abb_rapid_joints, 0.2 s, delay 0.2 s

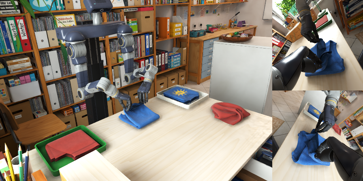R joints -2 9 5 104 39 -96 -63, 424 -93 92, 3 8 -100, 32 94 8, 0, tips 12 44 125, 18 54 125, 4 55 127, -13 47 122, -27 49 109. L joints 1 11 -7 102 39 -92 -59, 428 51 92, 2 -9 -100, -29 95 -9, 0, tips 14 -38 125, 22 -50 126, 6 -50 127, -13 -47 122, -28 -49 109. Torso joints 577. Base. Camera 1386 -839 717, -69 61 -38, 68 74 -5
T_ROB_R: MoveAbsJ [-2.3,9.2,4.6,104.1,39.1,-96.2,-63.4], vmax, fine, tool0;
T_ROB_R: g_MoveTo 0.0;
T_ROB_R: Set_thumb [11.6,43.6,124.8];
T_ROB_R: Set_index [17.5,54.4,125.1];
T_ROB_R: Set_middle [3.7,55.0,126.6];
T_ROB_R: Set_ring [-12.7,46.7,121.7];
T_ROB_R: Set_little [-27.4,48.7,109.4];
T_ROB_L: MoveAbsJ [0.7,10.9,-6.9,101.9,39.5,-91.6,-58.6], vmax, fine, tool0;
T_ROB_L: g_MoveTo 0.0;
T_ROB_L: Set_thumb [14.1,-38.0,125.4];
T_ROB_L: Set_index [22.3,-49.9,125.6];
T_ROB_L: Set_middle [5.9,-49.8,126.6];
T_ROB_L: Set_ring [-12.7,-46.6,121.6];
T_ROB_L: Set_little [-27.5,-48.7,109.2];
Set_torso [577.1];
Set_base [0.0,0.0,0.0];

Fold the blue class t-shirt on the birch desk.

T_ROB_R: MoveAbsJ [-2.3,2.4,4.6,105.9,39.3,-92.0,-66.3], vmax, fine, tool0;
T_ROB_R: g_MoveTo 0.5;
T_ROB_R: Set_thumb [19.0,77.7,107.6];
T_ROB_R: Set_index [19.9,37.2,117.8];
T_ROB_R: Set_middle [4.8,42.0,120.8];
T_ROB_R: Set_ring [-12.7,47.3,121.0];
T_ROB_R: Set_little [-27.1,49.5,109.4];
T_ROB_L: MoveAbsJ [0.8,4.4,-7.0,103.6,38.7,-88.0,-61.8], vmax, fine, tool0;
T_ROB_L: Set_thumb [18.9,-74.6,107.1];
T_ROB_L: Set_index [18.4,-30.0,115.8];
T_ROB_L: Set_middle [4.9,-37.2,119.7];
T_ROB_L: Set_ring [-12.6,-46.4,121.9];
T_ROB_L: Set_little [-27.5,-48.7,109.3];
Set_base [0.2,0.0,0.0];
